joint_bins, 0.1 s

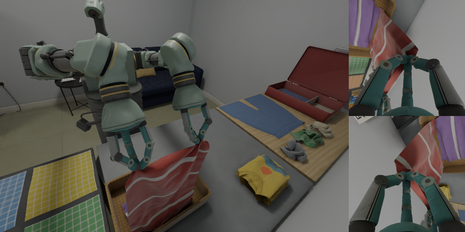R joints 112 7 -98 42 -118 90 70, 755 -97 1193, 55 0 -83, -41 87 -28, 0, tips 0 -6 145, 3 3 147, -10 5 146. L joints 107 5 -83 41 -135 97 66, 754 84 1193, 55 1 -83, 41 87 28, 0, tips 0 8 146, 5 -1 147, -9 -3 147. Torso joints 367. Base. Camera 955 -147 1492, -64 46 -61, 53 84 8

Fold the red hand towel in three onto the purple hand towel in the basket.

128 129 128 131 129 131 128 72 128 128 128 128 128 128 128 128 128 128 128 127 129 129 132 127 77 128 128 128 128 128 128 128 128 128 128 128 128 128
